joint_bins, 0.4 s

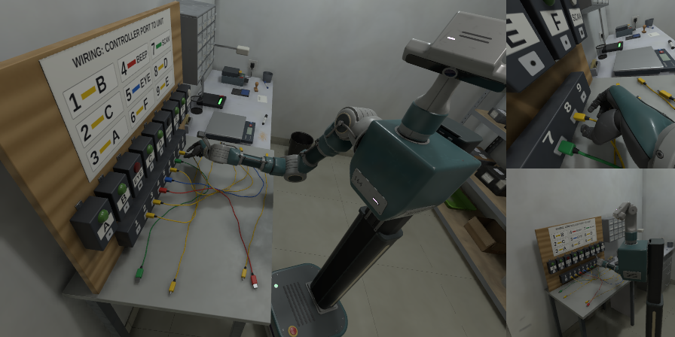R joints 6 24 15 89 -27 -64 124, 532 -555 860, 73 -30 -62, -38 -93 0, 15, tips 15 25 124, 15 69 125, 7 42 72, -10 41 65, -21 39 59. Torso joints 731. Base. Camera 611 337 1562, -32 -69 -65, -94 30 15

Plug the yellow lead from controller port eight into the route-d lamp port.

110 142 138 166 163 105 94 41 128 128 128 128 128 128 128 128 129 128 128 128 128 128 128 128 128 128 128
